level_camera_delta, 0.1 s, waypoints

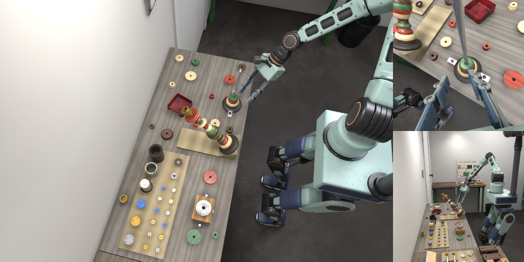R 228 978 636, -47 85 -26, -49 0 87, 45. Base. Camera 1077, 1 91 42, 100 -1 0

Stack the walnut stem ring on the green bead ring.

R498495447499480499497 B500500500
